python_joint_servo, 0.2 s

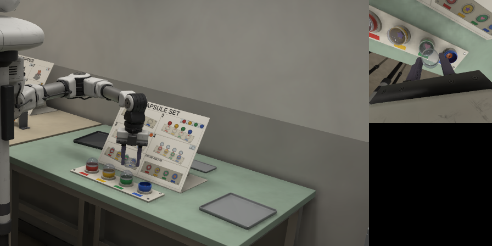R joints -7 94 87 114 85 92 36, 525 -343 960, -1 1 -100, 60 -80 -1, 43. Torso joints 666. Base. Camera -867 -1486 1610, 80 53 -26, 57 -81 10
arm.servo_j([-0.121, 1.638, 1.516, 1.993, 1.477, 1.600, 0.627])
arm.gripper.move(0.043)
torso.move(0.666)
base.move(0.000, 0.000, 0.000)

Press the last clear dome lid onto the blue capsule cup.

arm.servo_j([0.014, 1.635, 1.543, 1.861, 1.501, 1.585, 0.650])
arm.gripper.move(0.039)
